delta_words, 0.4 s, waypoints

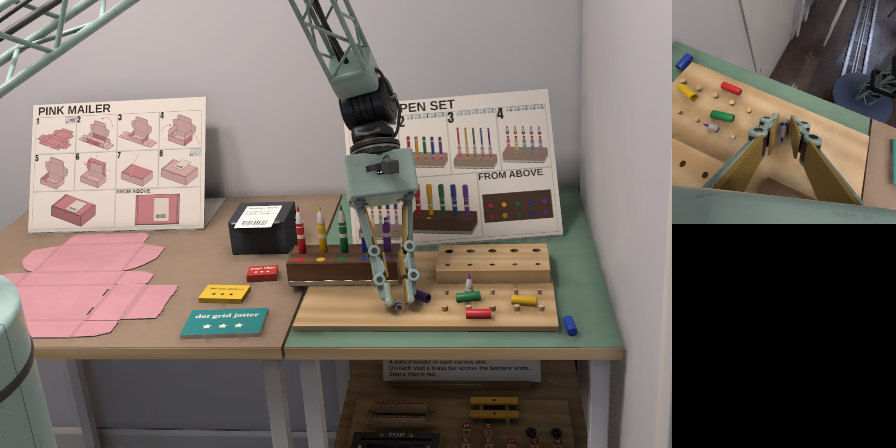R 45 694 1379, 7 84 -54, -99 0 -13, 23. Base. Camera 1519, -3 38 93, 100 9 0

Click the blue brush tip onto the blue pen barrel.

R down 3 tipaway 0 B500500500
